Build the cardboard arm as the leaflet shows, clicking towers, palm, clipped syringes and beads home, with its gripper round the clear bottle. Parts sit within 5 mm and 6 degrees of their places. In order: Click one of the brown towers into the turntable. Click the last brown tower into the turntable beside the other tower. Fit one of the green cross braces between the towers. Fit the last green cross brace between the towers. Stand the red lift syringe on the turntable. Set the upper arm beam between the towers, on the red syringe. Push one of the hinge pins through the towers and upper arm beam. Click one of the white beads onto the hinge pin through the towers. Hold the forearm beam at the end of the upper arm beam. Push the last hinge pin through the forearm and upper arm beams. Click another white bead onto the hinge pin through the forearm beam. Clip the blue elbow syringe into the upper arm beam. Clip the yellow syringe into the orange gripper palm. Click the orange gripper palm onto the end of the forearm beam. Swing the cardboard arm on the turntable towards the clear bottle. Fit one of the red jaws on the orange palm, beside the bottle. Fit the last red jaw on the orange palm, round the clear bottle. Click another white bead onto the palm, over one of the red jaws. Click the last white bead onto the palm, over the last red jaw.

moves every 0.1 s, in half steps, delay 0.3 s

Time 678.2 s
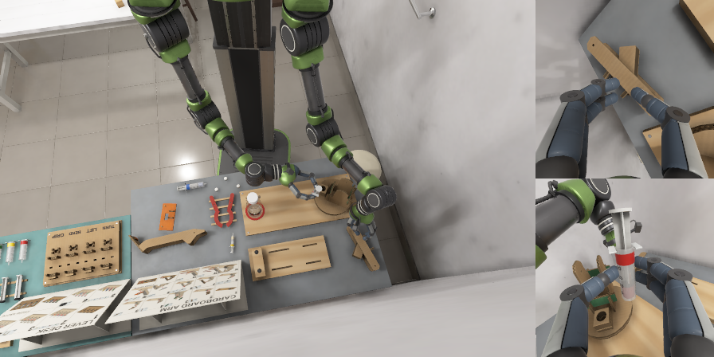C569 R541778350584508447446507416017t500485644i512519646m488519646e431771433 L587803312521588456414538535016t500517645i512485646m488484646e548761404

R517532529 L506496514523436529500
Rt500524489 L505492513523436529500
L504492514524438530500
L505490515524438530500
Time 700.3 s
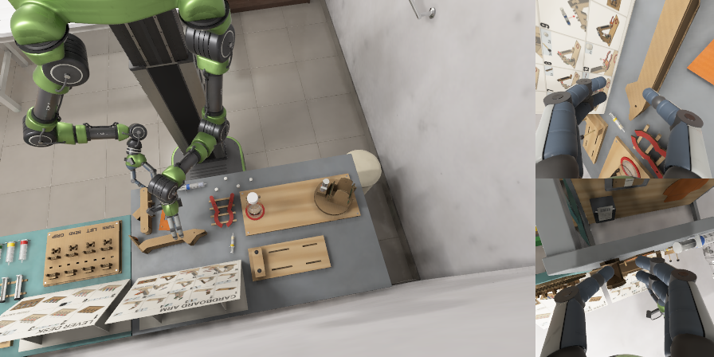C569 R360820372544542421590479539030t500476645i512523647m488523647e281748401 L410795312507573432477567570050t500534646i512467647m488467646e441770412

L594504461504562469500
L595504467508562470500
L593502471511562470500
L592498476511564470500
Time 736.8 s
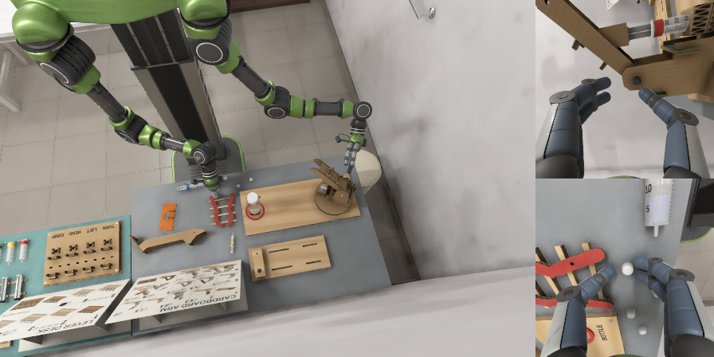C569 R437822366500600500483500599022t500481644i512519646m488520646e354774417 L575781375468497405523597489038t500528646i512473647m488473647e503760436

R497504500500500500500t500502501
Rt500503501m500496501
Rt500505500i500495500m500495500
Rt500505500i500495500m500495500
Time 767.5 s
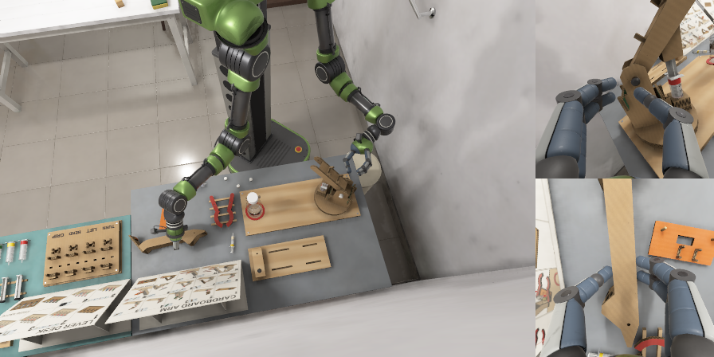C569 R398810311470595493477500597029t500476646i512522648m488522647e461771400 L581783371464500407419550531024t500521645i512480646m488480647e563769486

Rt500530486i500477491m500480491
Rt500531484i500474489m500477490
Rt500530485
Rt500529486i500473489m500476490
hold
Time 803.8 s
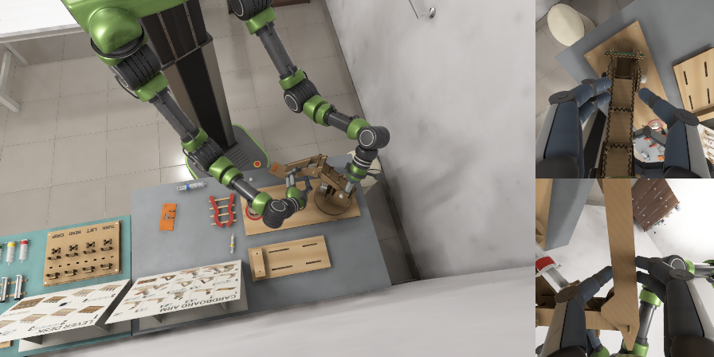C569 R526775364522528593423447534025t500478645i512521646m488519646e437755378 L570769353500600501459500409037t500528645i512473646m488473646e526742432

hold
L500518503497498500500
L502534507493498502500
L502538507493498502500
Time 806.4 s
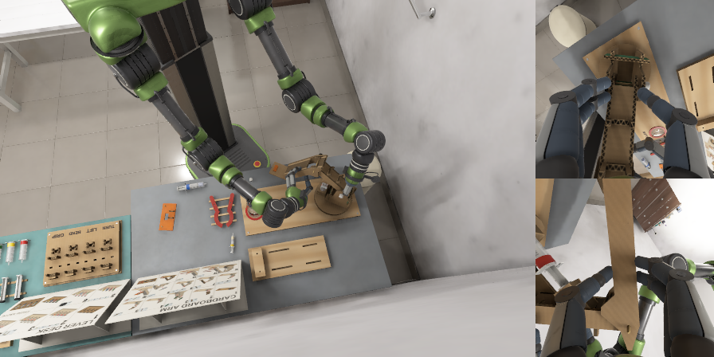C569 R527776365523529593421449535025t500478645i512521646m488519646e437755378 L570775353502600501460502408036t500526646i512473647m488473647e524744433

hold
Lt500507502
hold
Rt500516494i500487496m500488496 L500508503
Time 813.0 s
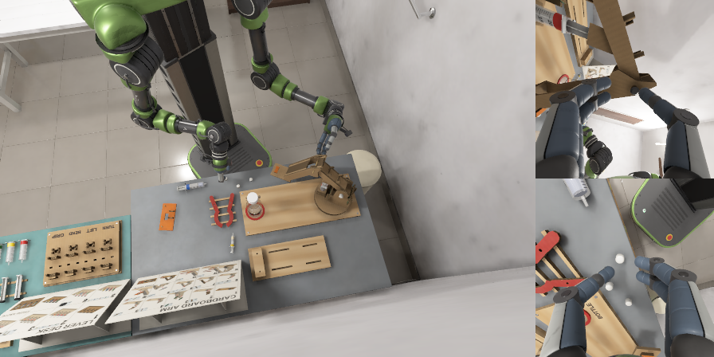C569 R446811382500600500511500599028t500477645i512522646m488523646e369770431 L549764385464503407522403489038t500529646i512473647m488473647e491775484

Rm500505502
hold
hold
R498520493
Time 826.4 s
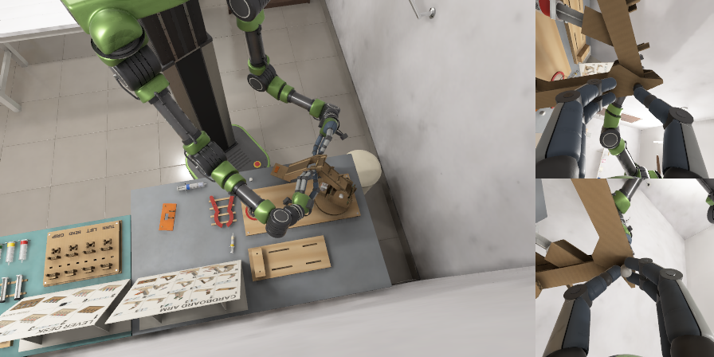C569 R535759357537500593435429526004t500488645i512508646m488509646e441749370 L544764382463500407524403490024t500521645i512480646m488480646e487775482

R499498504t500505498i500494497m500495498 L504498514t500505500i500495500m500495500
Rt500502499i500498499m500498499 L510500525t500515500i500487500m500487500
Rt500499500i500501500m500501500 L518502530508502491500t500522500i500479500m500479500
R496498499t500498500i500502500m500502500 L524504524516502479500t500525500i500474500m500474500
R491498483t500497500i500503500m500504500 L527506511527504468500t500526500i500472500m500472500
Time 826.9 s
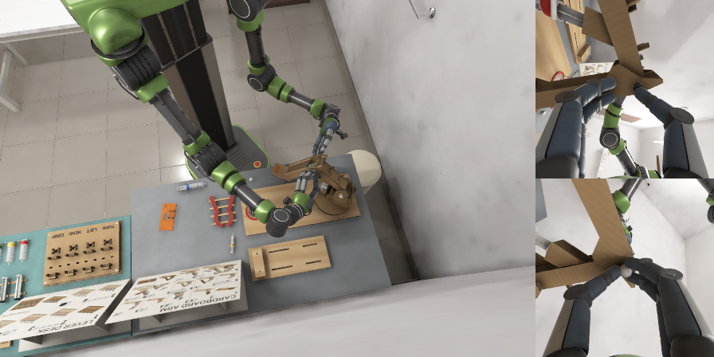C569 R535759357537500593435429526004t500487645i512508646m488509646e441749371 L544764383463500407524403490029t500524645i512478646m488478646e487775482

R483500465501502501500t500496500i500504500m500505500 L526508502531504463500t500520500i500478500m500478500
R469510445513514509500t500494500i500508500m500508500 L518506498524504473500
R457522434526524516500t500496500 L510504498513502485500
R448532426538534521500 L500500500505500494500
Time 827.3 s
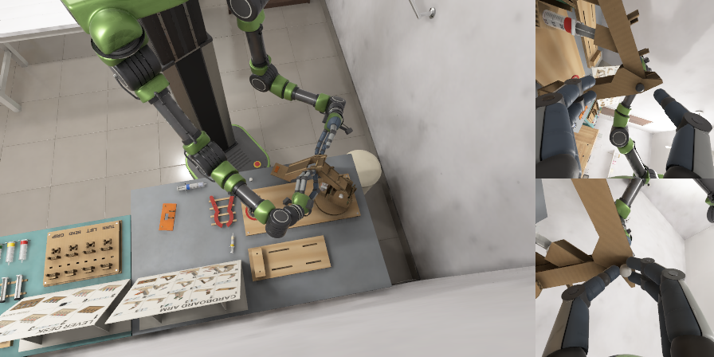C569 R535759356537500593435429526010t500484645i512511646m488512646e441749370 L549765386462514408512403480089t500554646i512448647m488448647e490774481

R444536425545540525500
R445536423548544527500
R447536422548544527500
R450534422548544527500
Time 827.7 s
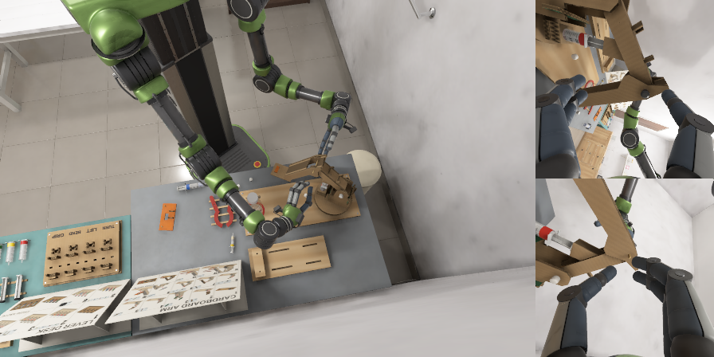C569 R527763342554488584448418522022t500480645i512518646m488519646e434751367 L551766386463525410503404472105t500562646i512439647m488439647e493774480

R451534420549542526500
R452534422549542526500
R452534422548542525500
R452534422548544525500
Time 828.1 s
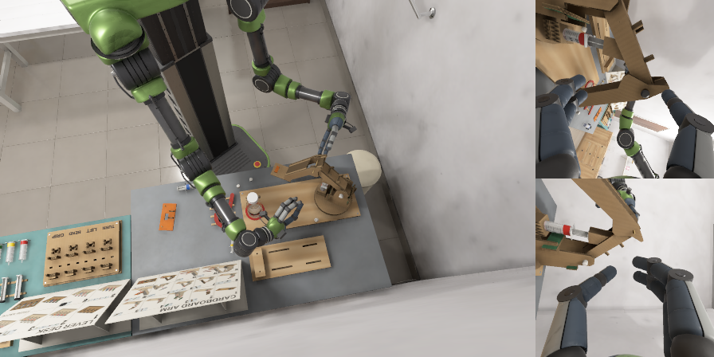C569 R519769328576478562466406508022t500480645i512519646m488519646e425756368 L550766386464525410503404472106t500562646i512439647m488439647e493774480

R454534420549544523500
R455534419549544523500
R455536419549544523500
R455534419549544523500
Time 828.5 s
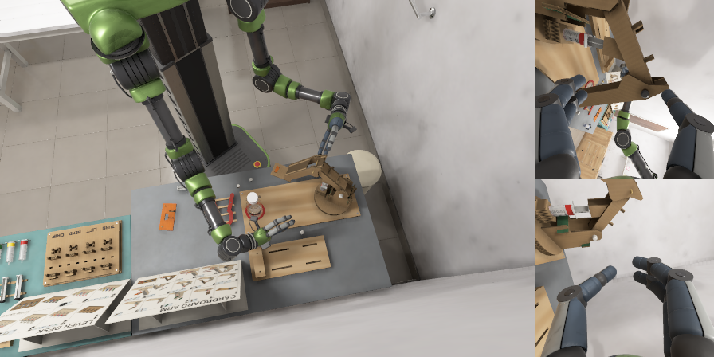C569 R512775313591477533480403487022t500480645i512519646m488519646e419759369 L550766386464525410503404472106t500562646i512439647m488439647e493774480

R457534420551546522500
R457536420551546522500
R457536420551546522500
R456536417548546522500
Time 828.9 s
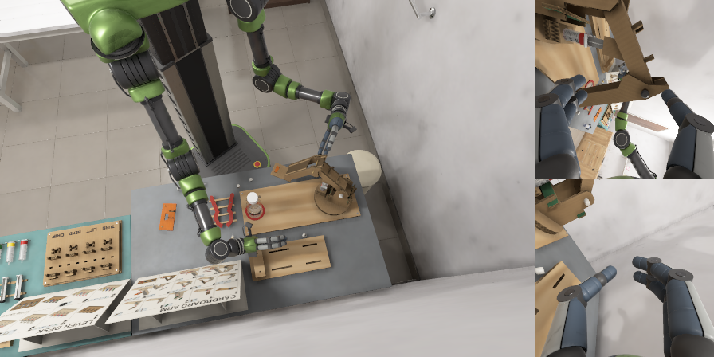C569 R505782298599484502486408463022t500480645i512519646m488519646e414760369 L550766386464525410503404472106t500562646i512439647m488439647e493774480

R458536418548548522500
R458538418546548520500
R461536424545546519500
R471524446530532514500
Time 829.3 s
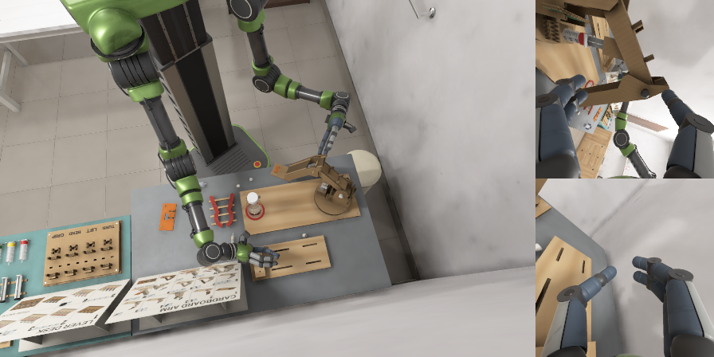C569 R498789283596501473484421441022t500480645i512519646m488519646e412760368 L550766386464525410503404472106t500562646i512439647m488439647e493774480

R483510471516518509500
hold
hold
R500498503
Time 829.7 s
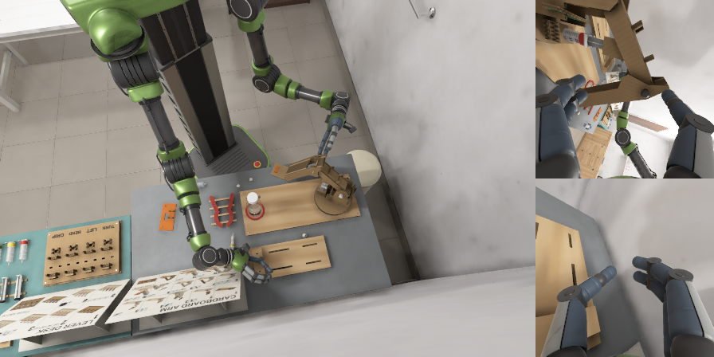C569 R492794272588517456478432430022t500480645i512519646m488519646e412759366 L550766386464525410503404472106t500562646i512439647m488439647e493774480

hold
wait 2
R500498503
hold
hold
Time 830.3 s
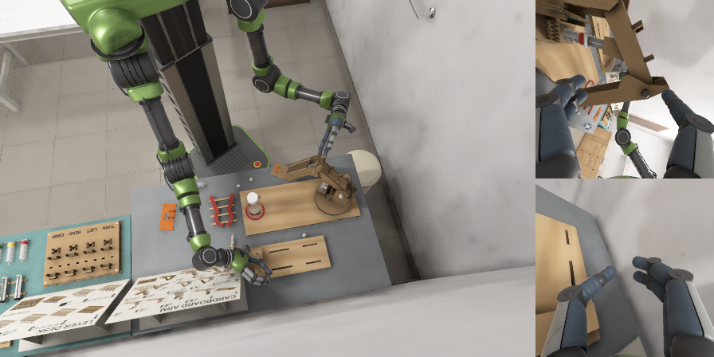C569 R492794272587518455478432430022t500480645i512519646m488519646e412759366 L550766386464525410503404472106t500562646i512439647m488439647e493774480

R500494503 L500496503
R500486503e503486497 L500488503e504488498
R500474503e501474496 L499474501e504476498
R499460501e501458496 L499460501e504460498
R499448501e501450496 L499448501e504452498
R499436501e501446499 L499436501e504448498
R499434501e501446499 L499436501e504446498
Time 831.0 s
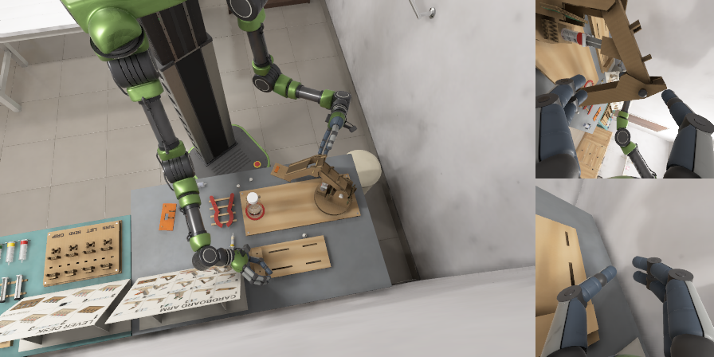C569 R493792272588518455478432430022t500480645i512519646m488519646e412756366 L550764386463525410503404472106t500562646i512439647m488439647e493771480

R499438501e501446499 L499440501e504446498
R500444503e503446497 L499444501e504446498
R500446503e501446496 L499446501e504446498
R500448503e501444496 L500448503e501446499
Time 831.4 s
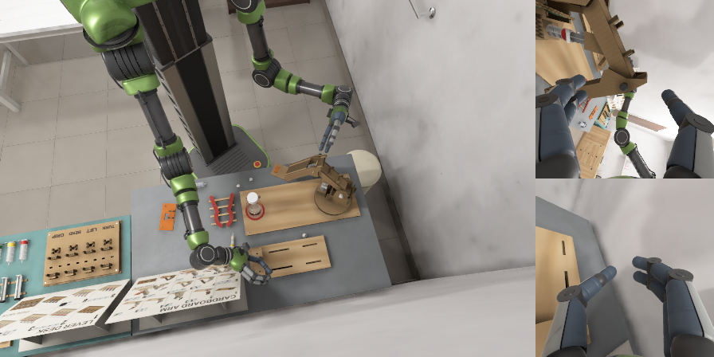C569 R492781272587517455478432430022t500480645i512519646m488519646e412747366 L550754386464525410503404472106t500562646i512439647m488439647e493762480

R499448501e501444496 L499448504e501446499
R499446501e501444496 L499446504e501446499
R499444501e501444496 L497446503e501446499
R499442501e500444497 L499444501e504446498
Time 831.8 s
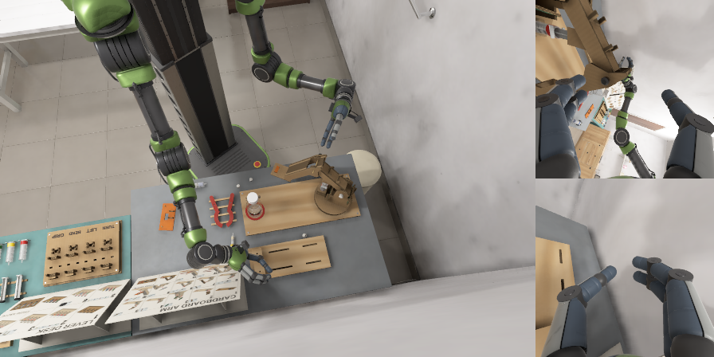C569 R493772272588518455478432430022t500480645i512519646m488519646e412738366 L551744386464525410503404472106t500562646i512439647m488439647e493753480

R499444501e500444497 L499446501e504446498
R497446503e500444497 L499446501e504446498
R497446503e500444497 L499446501e504446498
R500446503e501444499 L499444501e504446498
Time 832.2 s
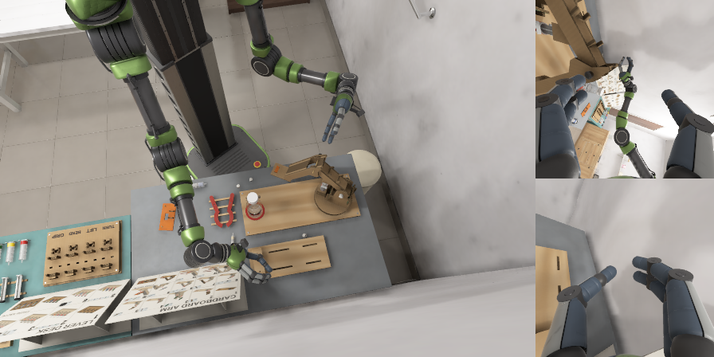C569 R493764272588517455478432430022t500480645i512519646m488519646e412731366 L550737386464525410503404472106t500562646i512439647m488439647e493746480

R500448503e501444496 L499448501e504446498
R500456503e503442494 L499458501e501446499
R499468501e503454494 L500470503e501458499
hold
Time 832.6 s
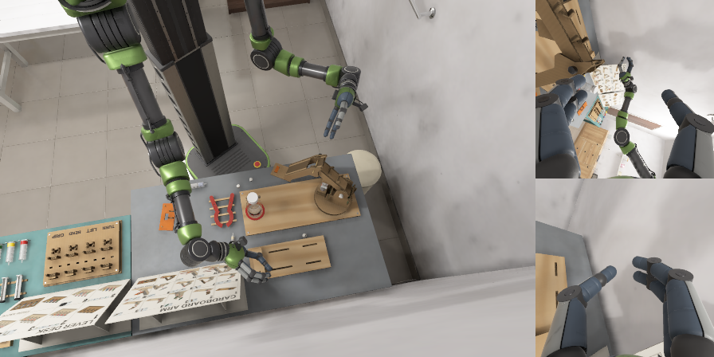C569 R493754272587518455478432430022t500480645i512519646m488519646e412720366 L550726386463525410503404472106t500562646i512439647m488439647e493734480

hold
L499498501
hold
hold
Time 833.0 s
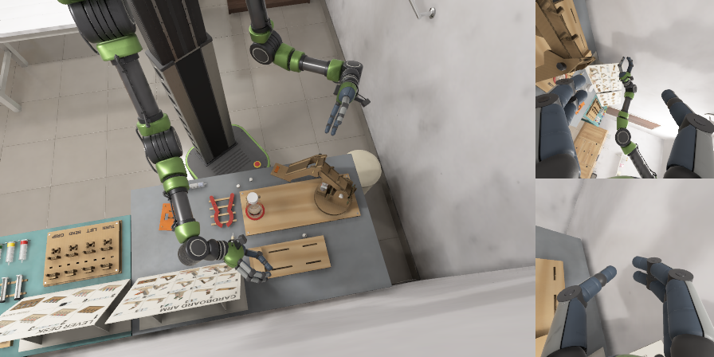C569 R493750272588517455478432430022t500480645i512519646m488519646e412714366 L551722386464525410503404472106t500562646i512439647m488439647e493729480

hold
L491506492518504489500
L486516479536508478500
L483524471549510469500
L483526468554510468500
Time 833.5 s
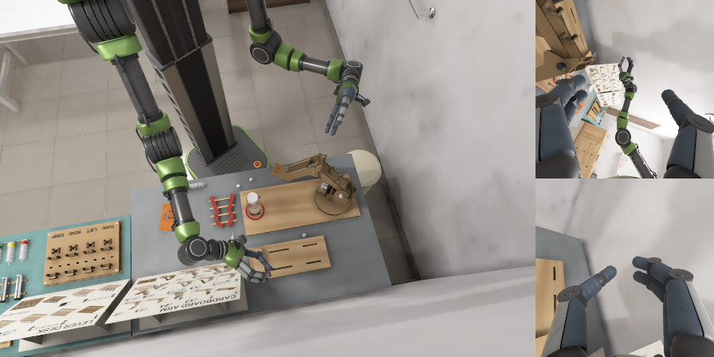C569 R493750272588518455478432430022t500480645i512519646m488519646e412714366 L550722386463526411503404471106t500562646i512439647m488439647e493729480

L483526468554510468500
L480528468554510468500
L481528467555510466500
L480528468555512466500
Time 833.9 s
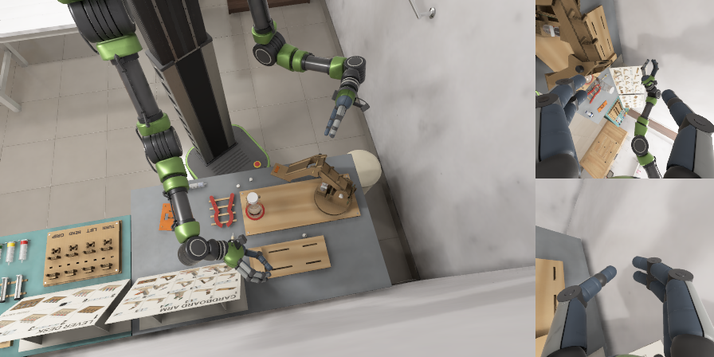C569 R493750272587518455478432430022t500480645i512519646m488519646e412714366 L547728380466559427483419443106t500562646i512439647m488439647e498728476

L481526467555512466500
L480528466555510466500
L480528466555510466500
L480530466554510468500
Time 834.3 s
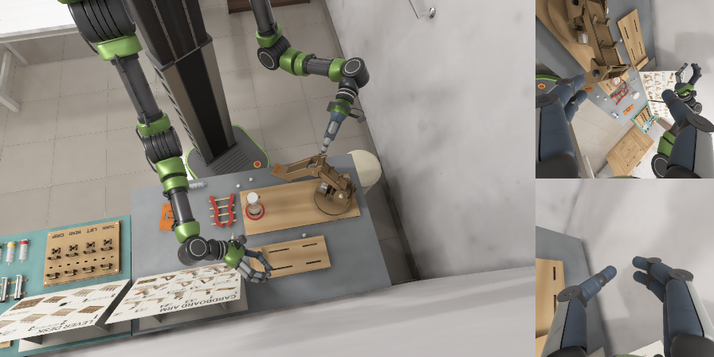C569 R493749272587518455478432430022t500480645i512519646m488519646e412714366 L544734375476584452465446423106t500562646i512439647m488439647e502726468

L479530467554510468500
L480528468551510468500
L485518478536508476500
hold
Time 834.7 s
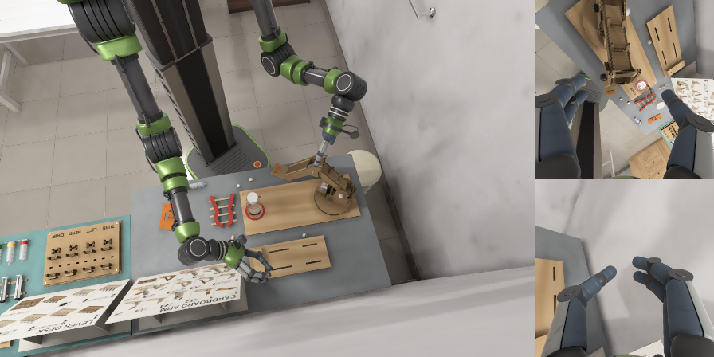C569 R493750272587518455478432430022t500480645i512519646m488519646e412714366 L542740369491598483453481414106t500562646i512439647m488439647e505722456

hold
hold
hold
hold
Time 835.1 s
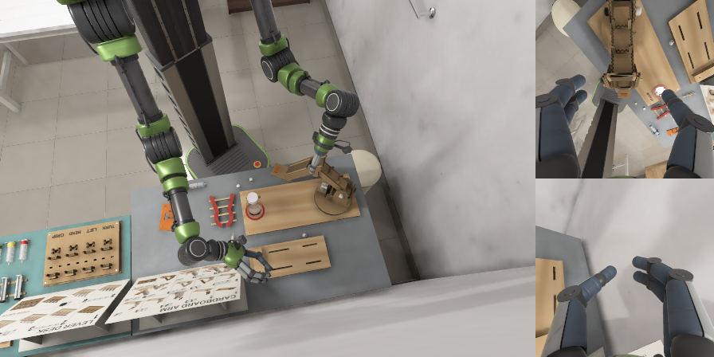C569 R492750272588518455477432430022t500480645i512519646m488519646e412714366 L540742366502600499449500414106t500562646i512439647m488439647e504719449

hold
hold
L473490500487502518500
L446480500471504535500
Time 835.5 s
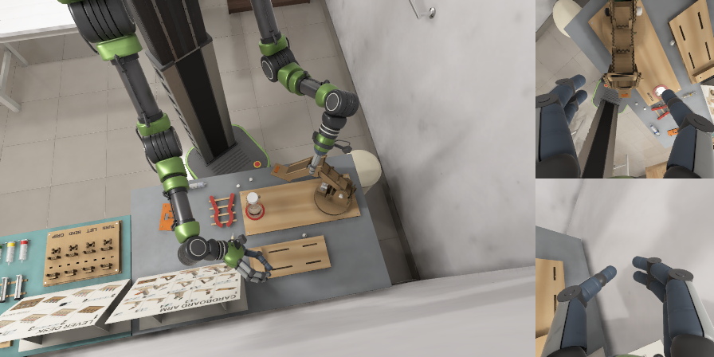C569 R493749272588517455478432430022t500480645i512519646m488519646e412714366 L540742366502600499449500414106t500562646i512439647m488439647e504719449

L429476498460508547500
L426478498456510552500
L426484495456512555500
L426488495456510555500
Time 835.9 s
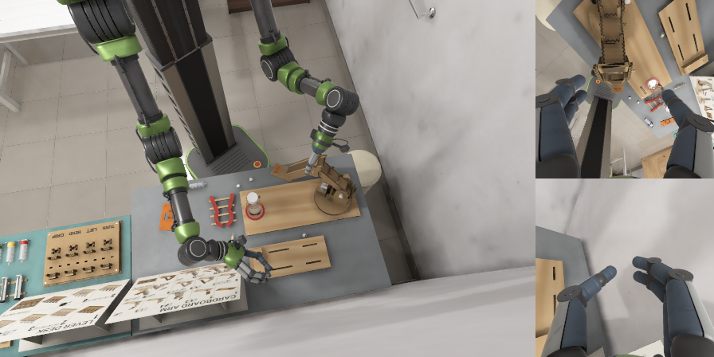C569 R492750272588517455478432430022t500480645i512519646m488519646e412714366 L533740365486598486449481416106t500562646i512439647m488439647e503721453

L427492494456508555500
L428496496456508555500
L426496498456506555500
R499498504 L423496498453502555500
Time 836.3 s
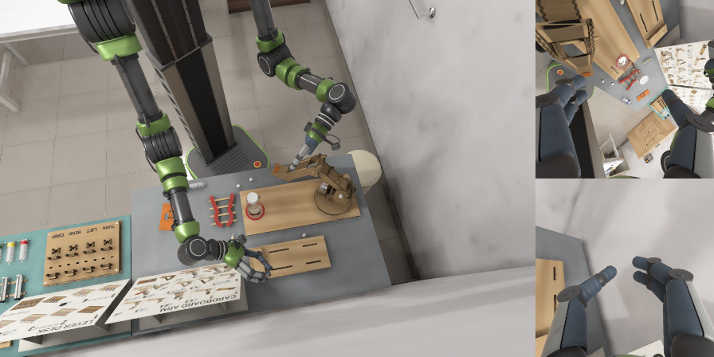C569 R493749272588517455478432430022t500480645i512519646m488519646e412714366 L519737363456583464455446429106t500562646i512439647m488439647e500725461

L419494500453500555500
L415494498456498555500
L411492497456498555500
L412492499460496553500
